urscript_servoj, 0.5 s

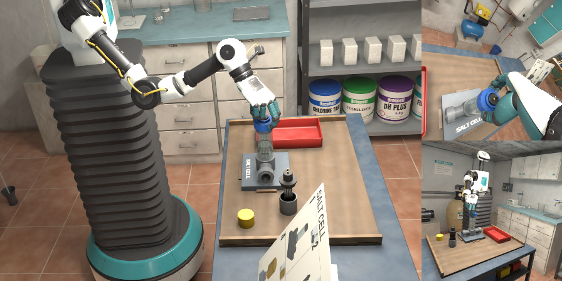R joints 35 24 83 -3 -91 39, 551 -471 208, 0 0 -100, 66 -75 0, 50, tips 16 14 125, 24 79 125, 5 79 125, -10 40 63, -21 39 56. Torso joints 436. Base. Camera 439 -1656 949, -3 83 -56, 99 -2 -10
servoj([0.6135, 0.4220, 1.4539, -0.0589, -1.5886, 0.6760])
rq_move(123)
set_thumb([0.016, 0.014, 0.125])
set_index([0.024, 0.079, 0.125])
set_middle([0.005, 0.079, 0.125])
set_ring([-0.010, 0.040, 0.063])
set_little([-0.021, 0.039, 0.056])
set_torso([0.436])
set_base([0.000, 0.000, 0.0000])

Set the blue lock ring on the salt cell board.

servoj([0.5901, 0.7046, 1.4357, 0.8292, -1.4315, -0.2610])
rq_move(160)
set_thumb([0.015, 0.027, 0.123])
set_index([0.023, 0.071, 0.124])
set_middle([0.006, 0.071, 0.123])
set_ring([-0.009, 0.041, 0.057])
set_little([-0.021, 0.040, 0.052])
set_base([0.000, 0.000, 0.0001])
